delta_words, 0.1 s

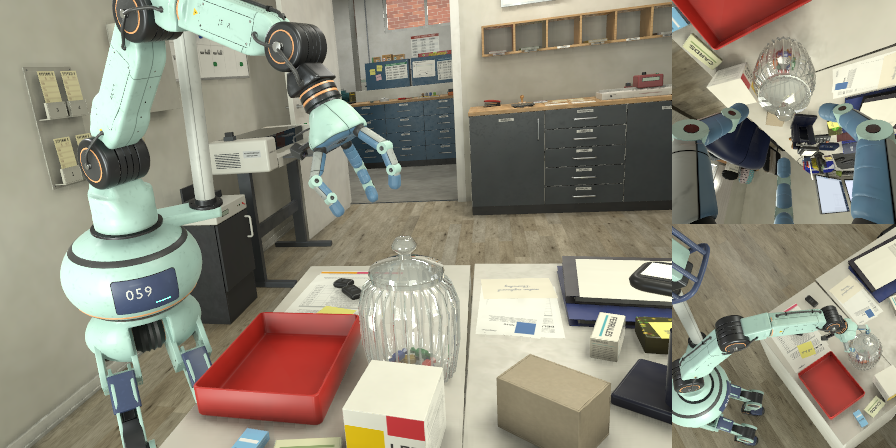R 30 171 786, 34 90 -26, 88 -22 41, 89, tips 0 -53 147, 45 26 147, -45 26 147. Camera 467, -3 26 96, 99 10 0

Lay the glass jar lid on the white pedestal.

R right 12 down 19 near 9 close 9t500505500i496498500m504498500
